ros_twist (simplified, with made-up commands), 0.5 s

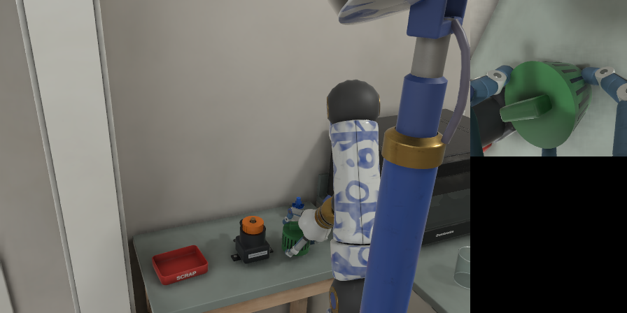R 441 -238 904, 64 -3 -77, -77 2 -64, 83, tips 0 -52 146, 42 25 146, -41 25 146. Base. Camera -265 539 1622, 72 -57 -41, -62 -79 0

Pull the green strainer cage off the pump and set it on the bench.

twist: {linear: {x: 0.001, y: -0.001, z: -0.022}, angular: {x: 0.00, y: 0.00, z: 0.00}}
gripper: {position: 0.087}
thumb: {thumb_x: 0.000, thumb_y: -0.061, thumb_z: 0.010}
index: {index_x: 0.078, index_y: 0.041, index_z: 0.028}
middle: {middle_x: -0.080, middle_y: 0.044, middle_z: 0.031}
cmd_vel: {linear: {x: 0.000, y: 0.000}, angular: {z: 0.000}}
